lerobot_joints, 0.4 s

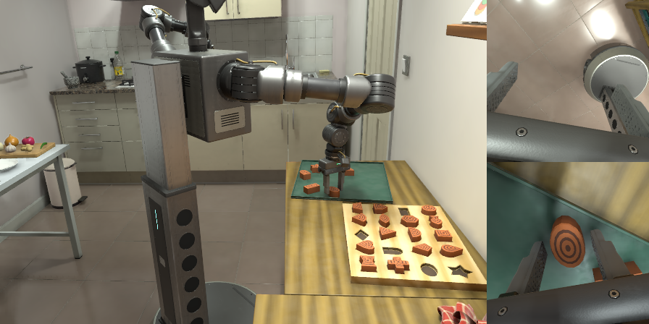R joints 83 43 -115 117 -65 -17 80, 410 -294 812, 0 0 -100, -99 17 0, 52. L joints -12 123 7 118 -68 25 129, 371 517 1097, 0 0 -100, 0 -100 0, 110. Torso joints 759. Base. Camera -653 -1256 1433, 53 78 -34, 81 -58 -5
{"right_j1.pos": 83.5, "right_j2.pos": 43.4, "right_j3.pos": -115.4, "right_j4.pos": 116.5, "right_j5.pos": -64.6, "right_j6.pos": -17.0, "right_j7.pos": 80.1, "right_grip.pos": 47, "left_j1.pos": -11.8, "left_j2.pos": 122.8, "left_j3.pos": 6.9, "left_j4.pos": 118.4, "left_j5.pos": -67.8, "left_j6.pos": 24.7, "left_j7.pos": 128.8, "left_grip.pos": 100, "t1.pos": 759.3, "forward.pos": 0.0, "left.pos": 0.0, "turn_left.pos": 0.0}

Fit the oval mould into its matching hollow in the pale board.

{"right_j1.pos": 83.5, "right_j2.pos": 43.3, "right_j3.pos": -115.5, "right_j4.pos": 116.9, "right_j5.pos": -64.7, "right_j6.pos": -17.8, "right_j7.pos": 80.5, "right_grip.pos": 25, "left_j1.pos": -11.7, "left_j2.pos": 122.8, "left_j3.pos": 6.9, "left_j4.pos": 118.4, "left_j5.pos": -67.8, "left_j6.pos": 24.7, "left_j7.pos": 128.8, "left_grip.pos": 100, "t1.pos": 759.3, "forward.pos": 0.2, "left.pos": 0.0, "turn_left.pos": 0.0}
